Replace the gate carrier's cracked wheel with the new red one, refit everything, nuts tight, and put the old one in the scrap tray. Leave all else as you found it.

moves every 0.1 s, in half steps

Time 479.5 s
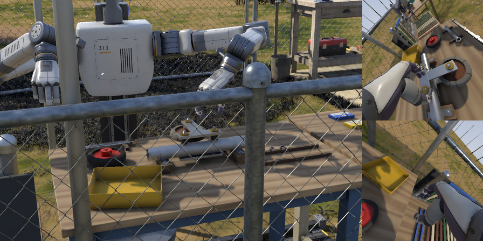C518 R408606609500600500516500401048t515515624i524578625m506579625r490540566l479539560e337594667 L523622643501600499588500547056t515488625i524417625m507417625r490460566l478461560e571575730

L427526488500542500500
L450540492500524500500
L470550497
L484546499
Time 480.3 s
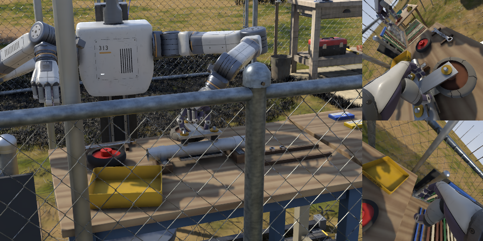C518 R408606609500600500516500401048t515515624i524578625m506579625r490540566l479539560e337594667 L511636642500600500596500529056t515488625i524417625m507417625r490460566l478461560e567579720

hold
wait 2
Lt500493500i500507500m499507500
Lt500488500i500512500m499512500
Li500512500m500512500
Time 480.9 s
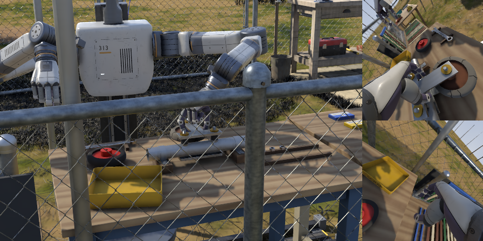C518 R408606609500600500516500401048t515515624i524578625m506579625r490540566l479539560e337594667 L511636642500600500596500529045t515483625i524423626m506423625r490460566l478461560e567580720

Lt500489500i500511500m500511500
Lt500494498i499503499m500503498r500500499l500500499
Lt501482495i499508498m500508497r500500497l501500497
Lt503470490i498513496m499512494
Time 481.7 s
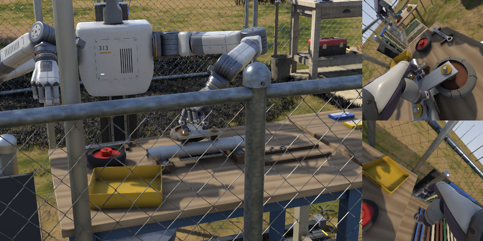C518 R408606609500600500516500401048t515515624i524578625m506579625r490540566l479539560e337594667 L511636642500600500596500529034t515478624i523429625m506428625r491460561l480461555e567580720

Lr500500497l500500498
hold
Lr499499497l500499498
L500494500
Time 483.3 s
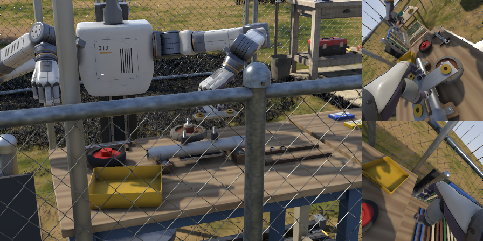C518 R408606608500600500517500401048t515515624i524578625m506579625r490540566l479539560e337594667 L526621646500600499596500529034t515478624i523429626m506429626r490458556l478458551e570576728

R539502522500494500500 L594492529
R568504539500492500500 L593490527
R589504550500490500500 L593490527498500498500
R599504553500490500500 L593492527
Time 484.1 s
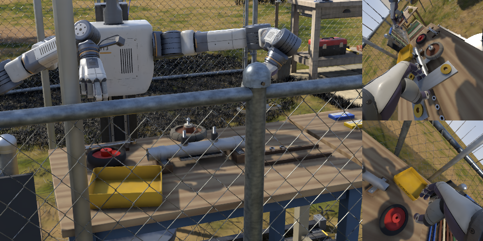C518 R441608626500600500529500404048t515515624i524578625m506579625r490540566l479539560e356594658 L562620657500600497596501530034t515478624i523429626m506429626r490458556l478458551e575579741

R601504555500488500500e585500480 L563492519
R601504555500488500500 L539494512
R601506555500488498500 L518494505
R599508555500490498500e578470492
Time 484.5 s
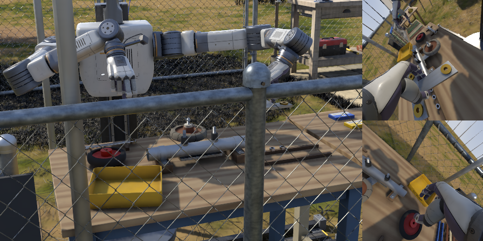C518 R461609636500600500536500407048t515515624i524578625m506579625r490540566l479539560e373593655 L569620659500600497596501530034t515478624i523429626m506429626r490458556l478458551e575579742

R599510555500488498500e574454494
R603516557500488500500e578452500 L498494502500500498500
R609524561500486500500
R613530561500488500500
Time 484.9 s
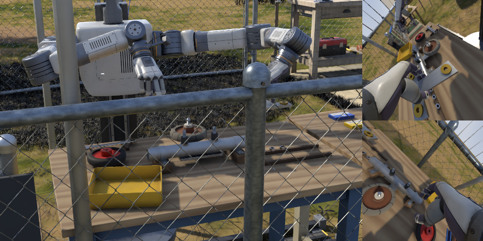C518 R481612647499600500544500410048t515515624i524578625m506579625r490540566l479539560e388586655 L569619659501600497596500529034t515478624i523429626m506429626r490458556l478458551e575579742

R611534561500488498500
R607534559500488498500e587482520
R601534559500486498500e583450526
R576534542500490500500e559442523 Lt502469490r499499500
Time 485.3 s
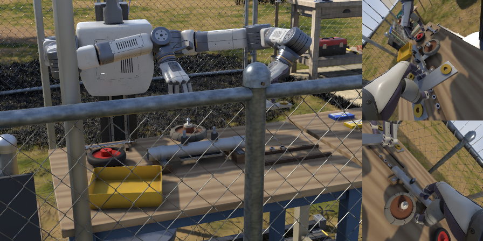C518 R502619658500600500551500414048t515515624i524578625m506579625r490540566l479539560e407582658 L569620659501600497596500529034t515478624i523429626m506429626r490458556l478458551e575579742

R545542526e533472514
R516534509e512494505
hold
R498502500
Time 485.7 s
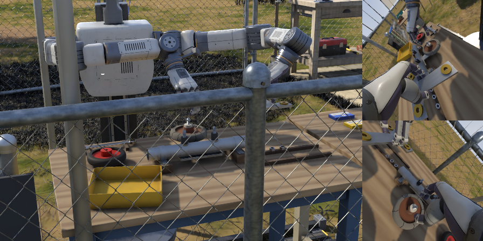C518 R506625660499600500552501415048t515515624i524578625m506579625r490540566l479539560e412578660 L569619659501600497596500529034t515478624i523429626m506429626r489457556l478458551e575579742

hold
hold
hold
hold
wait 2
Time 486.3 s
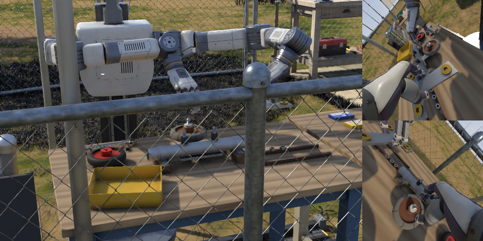C518 R506625660500600500552500415048t515515624i524578625m506579625r490540566l479539560e411578660 L569619659501600497596500529034t515478624i523429626m506429626r489457556l478458551e575579742

hold
R498516500
R498534500
R498552502
R498554502
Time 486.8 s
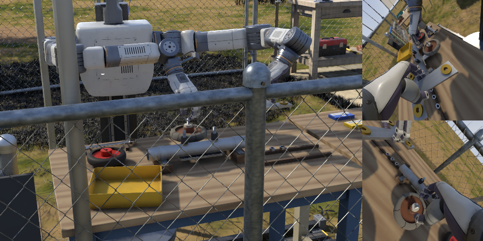C518 R506630660500600500552500415048t515515624i524578625m506579625r490540566l479539560e411581660 L569619659501600497596500529034t515478624i523429626m506429626r489457556l478458551e575579742

R498548502
R498540500
R500530500
R500524500
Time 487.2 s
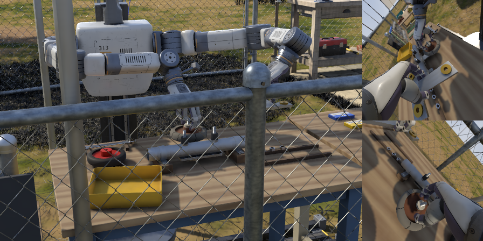C518 R505638660500600500552500415048t515515624i524578625m506579625r490540566l479539560e411585660 L569619659501600497596500529034t515478624i523429626m506429626r489457556l478458551e575579742

R500514502
hold
hold
R498498500
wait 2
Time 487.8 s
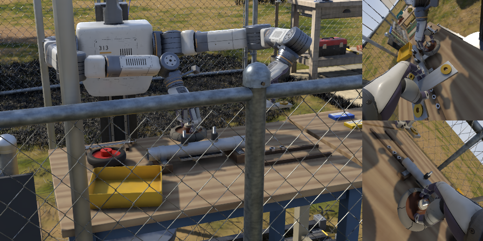C518 R506640660500600500552500415048t515515624i524578625m506579625r490540566l479539560e412586660 L569619659501600497596500529034t515478624i523429626m506429626r489457556l478458551e575579742

Rt500505500i500495500m500495500
hold
Rt500505500i500495500m500495500
Rt500504500i500495500m500495500
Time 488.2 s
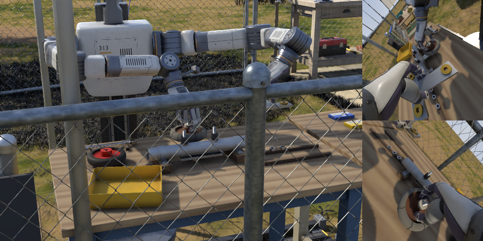C518 R506640660500600500552500415038t515520624i524573625m506574625r490540566l479539560e412586660 L569619659501600497596500529034t515478624i523429626m506429626r489457556l478458551e575579742

Rt500504500i500495500m500495500
Ri500495500m500495500
Rt500504500i500495500m500495500
Rt500504500i500495500m500495500
Ri500498499m500498499r500500499
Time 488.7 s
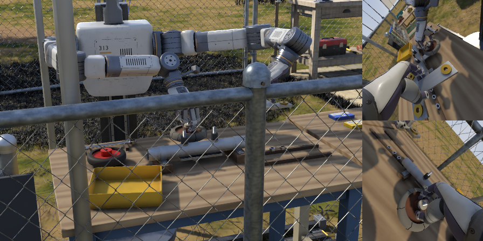C518 R506640660500600500552500415030t515523624i524568626m506568626r490540566l479539560e412586660 L569619659501600497596500529034t515478624i523429626m506429626r489457556l478458551e575579742

Rt501514496i499494498m500494497r500500497l500500498
Rt502525492i498489496m500490495l501500497
Rt502528491i498487496m500488495r500500497
Ri498485496m500487495r500500497l501501497
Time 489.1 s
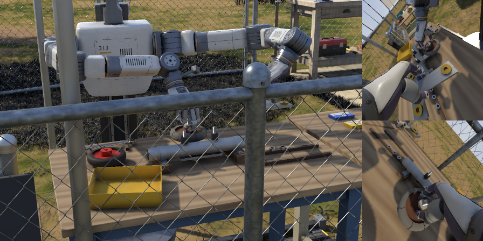C518 R506640660500600500552500415027t515526624i524567625m506567625r490540563l479539557e412586660 L569619659501600497596500529034t515478624i523429626m506429626r489457556l478458551e575579742

Rr500500497
Rt503526491r500500497l500500498
Rr500500497l500500498
Lt501469490m500516493
Rr500501497l500501498
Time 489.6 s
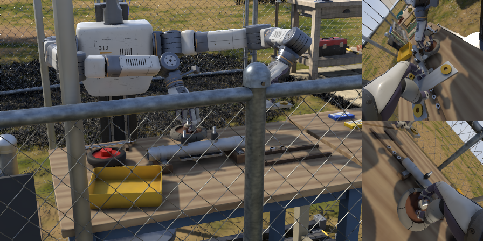C518 R506640660500600500552500415027t515526624i524567625m506567625r490540560l479540554e412586660 L569619659501600497596500529034t515478624i523429626m506429626r489457556l478458551e575579742

hold
hold
Rr500501499l500501498
R498498502
hold
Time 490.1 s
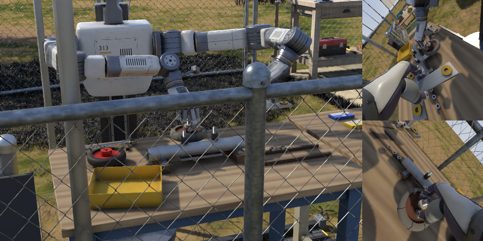C518 R506640660500600500552500415027t515526624i524567625m506567625r490541557l478541551e412586660 L569619659501600497596500529034t514478624i523429626m506429625r489457556l478458551e575579742

Rr500501499 Lt504469490
hold
hold
hold
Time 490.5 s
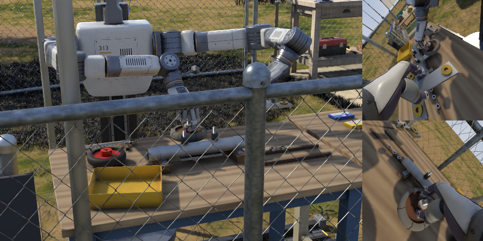C518 R505640661500600500552500415027t515526624i524567625m506567625r490542556l478541551e411586660 L569619659501600497596500529034t515478624i523429626m506429625r489457556l478458551e575579742

R500482500
R500464500
R500442500
R498430502
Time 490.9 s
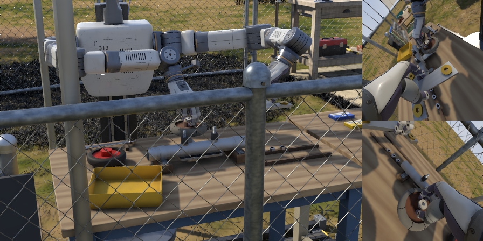C518 R506635660500600500552501415027t515526624i524567625m506567625r490542556l478541551e411583660 L569620659501600497596500529034t515478624i523429626m506429625r489457556l478458551e575579742

R498422502e498466502
R498422502e496468502
R494422496e490446504
R485428487t504526491r499501500e480438503
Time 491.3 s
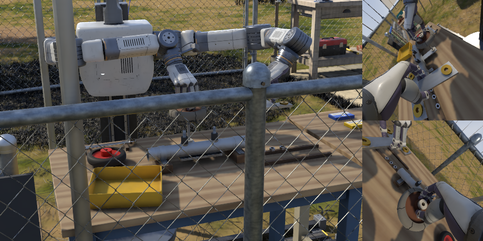C518 R505619660500600500552500415027t515526624i524567625m506567625r490542556l478541551e411576661 L569620659501600497596500529034t515478624i523429626m506429625r489457556l478458551e575579742

R460448456e454456492
R434474427
R415492398
R412500388
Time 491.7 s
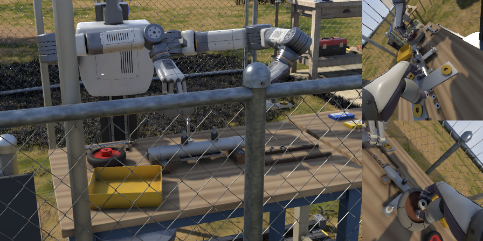C518 R493614645500600500552500415027t516526624i524567625m506567625r490543556l478541551e399571658 L569620659501600497596500529034t515478624i523429626m506429625r489457556l478458551e575579742

R416506382
R424512380
R428514377
R428516375
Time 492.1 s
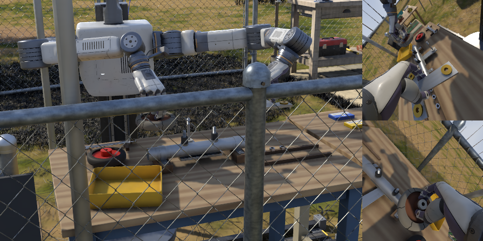C518 R479617622499600501552501415027t516526624i524567625m506567625r490543556l478541551e384575655 L569620659501600497596500530034t515478624i523429626m506429625r489457556l478458551e575579742

R428518377
R430516377
R432518379
R436520383498500498500
